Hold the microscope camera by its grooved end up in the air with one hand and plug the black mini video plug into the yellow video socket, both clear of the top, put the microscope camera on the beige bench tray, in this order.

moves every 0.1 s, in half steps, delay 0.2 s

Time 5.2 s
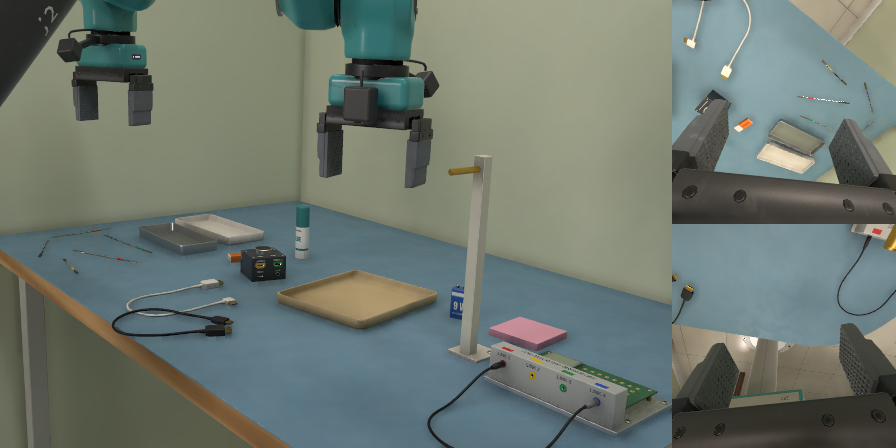C512 R514535465500600500589500454094 L420530541500600500411500547094

hold
L504502500502498500500
L510508503502496500500
L522518505504490500500
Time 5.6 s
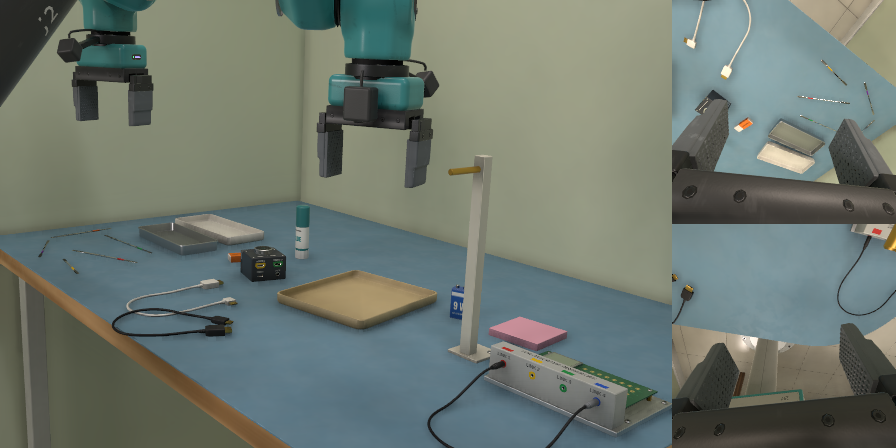C512 R514535465500600500589500454094 L420531541500600501411500546094

L535530508508484499500
L549540512512480499500
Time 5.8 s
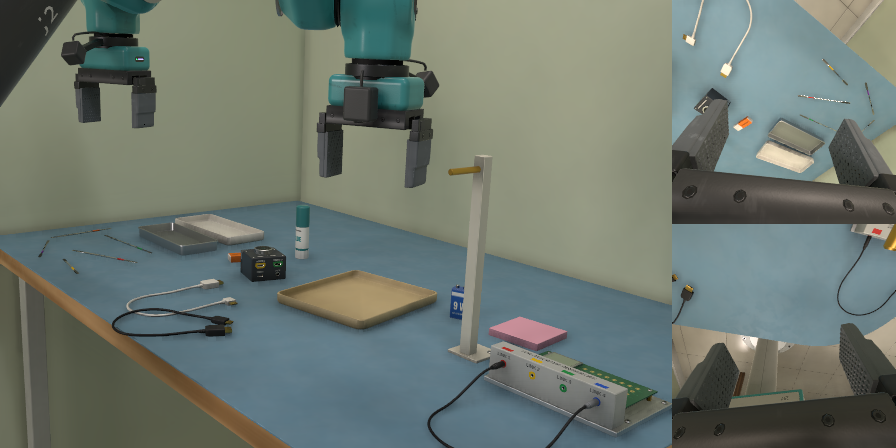C512 R514535465500600500589500454094 L422532542500600502410499543094

L559548515516476500500
L567554516516472500500
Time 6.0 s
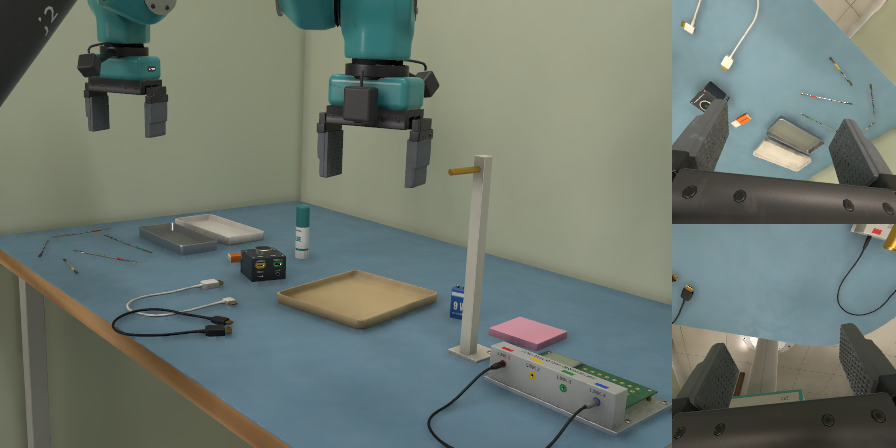C512 R514535465500600500589500454094 L427537543500600506407497536094

L568556518518470498500
L572560519518468498500
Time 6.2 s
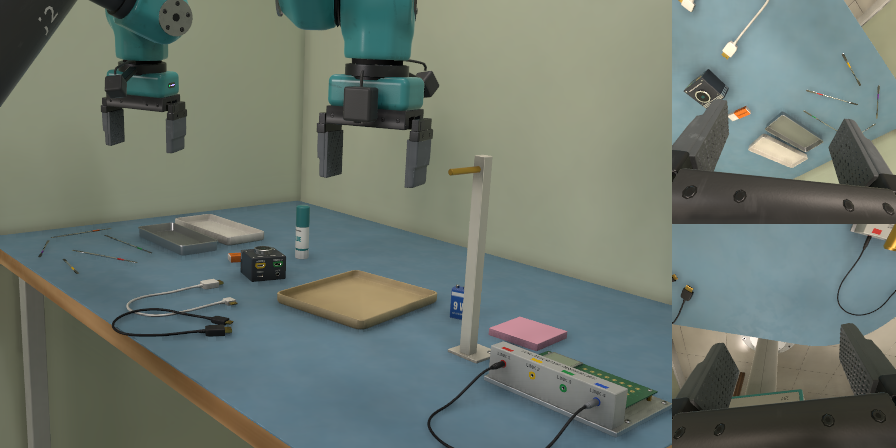C512 R514535465500600500589500454094 L434542545498599512403495526094

L571558517518468500500
L571558517518470500500
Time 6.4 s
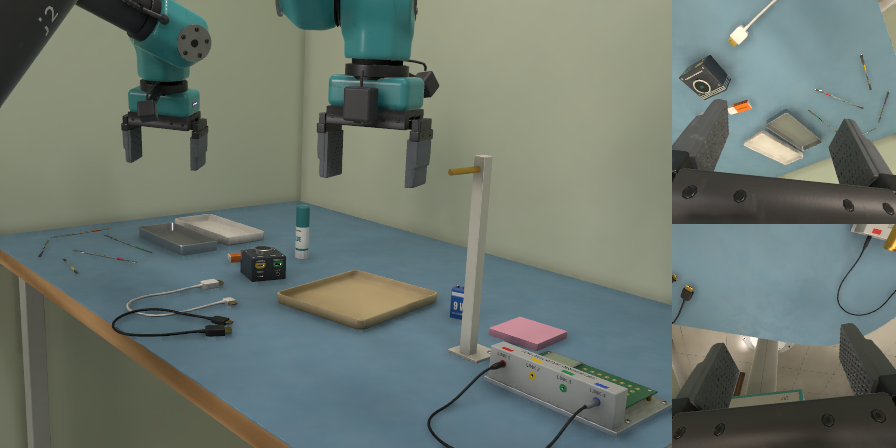C512 R514535465500600500589500454094 L444551547496598520401494510094

L571558517518470498500
L571558517518470498500
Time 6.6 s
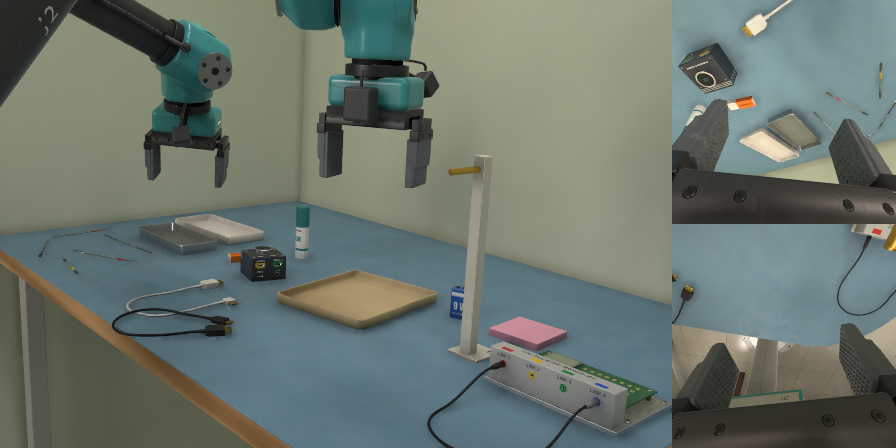C512 R514535465500600500589500454094 L450555549494597525400494501094

L573560517520468498500
L569558516520468500500
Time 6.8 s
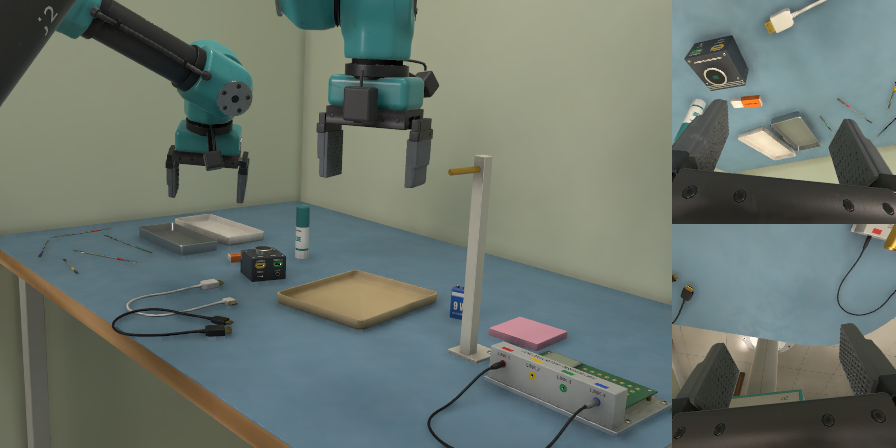C512 R514535465500600500589500454094 L458562550492595530401495489094

L564554518518470500500
L561548515516474500500
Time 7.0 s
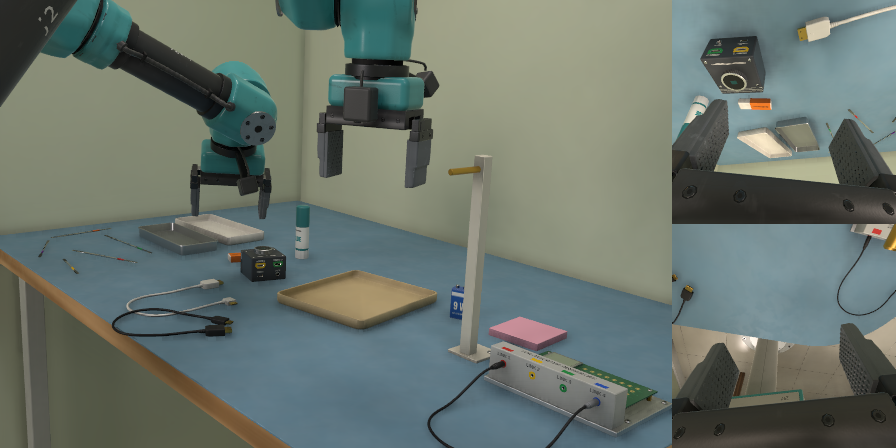C512 R514535465500600500589500454094 L467570553486592537404496473094

L549540512512480499500
L535530508510486499500
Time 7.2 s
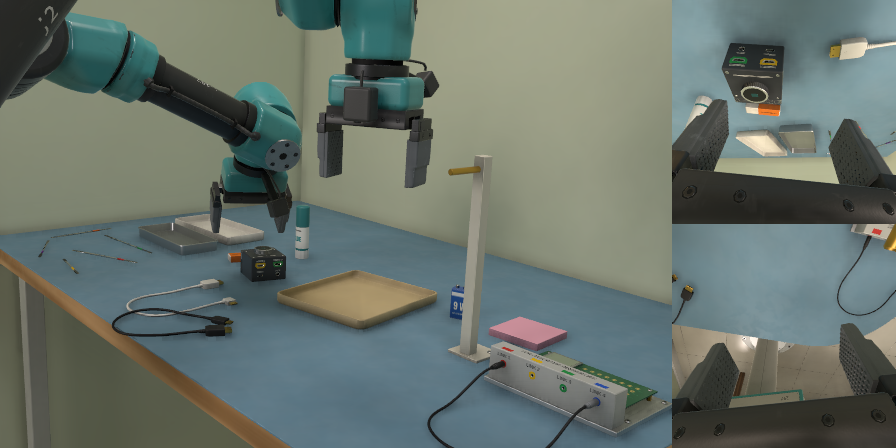C512 R514535465500600500589500454094 L472574554484590539406498466094

L521520507508490499500
L512510503
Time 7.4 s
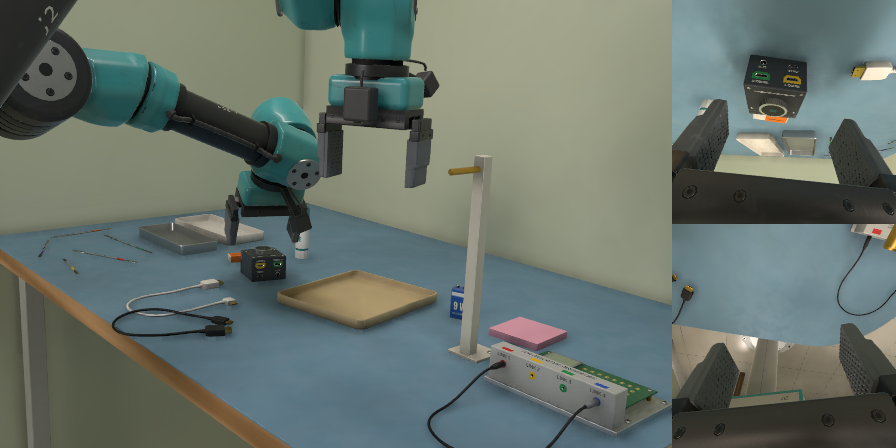C512 R514535465500600500589500454094 L476577555481589542408499461094

hold
L502500500500500500500
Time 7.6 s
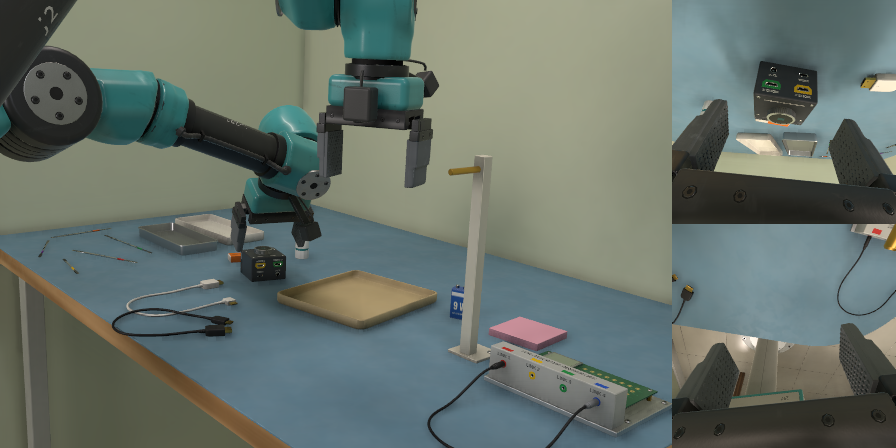C512 R514535465500600500589500454094 L478579555481588543409500458094

hold
hold
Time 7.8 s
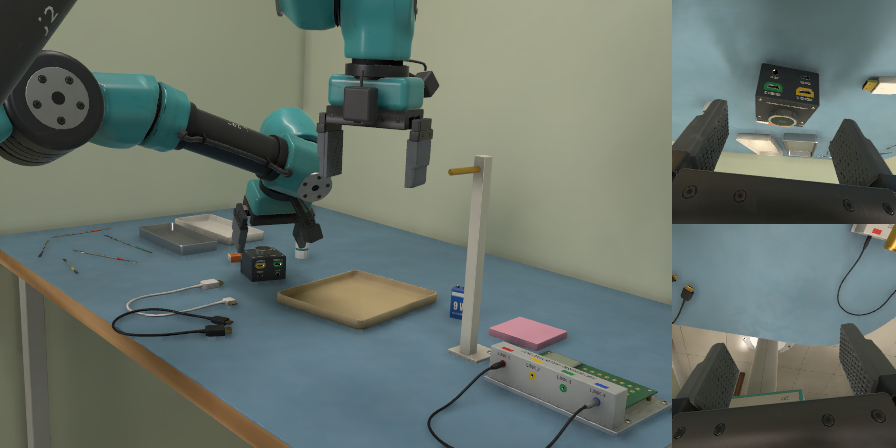C512 R514535465500600500589500454094 L478579555481588543409500458094

hold
L497504506502500502500
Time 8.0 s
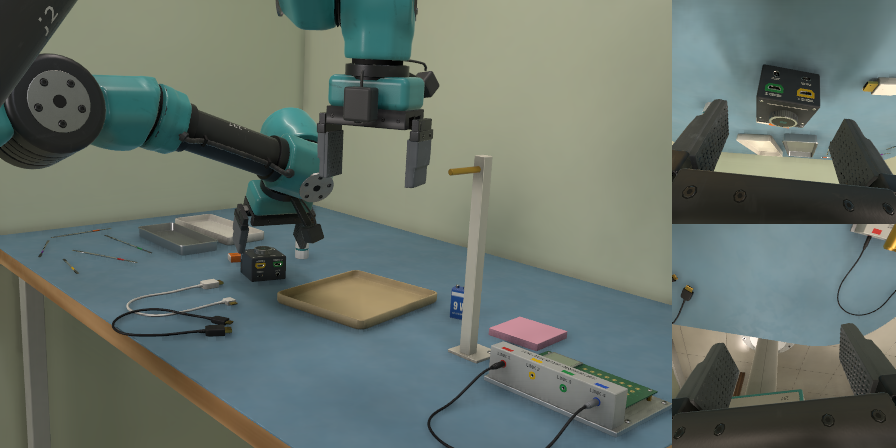C512 R514535465500600500589500454094 L478579555481588543409500458094

L495510511504500502500
L489520521508500503500
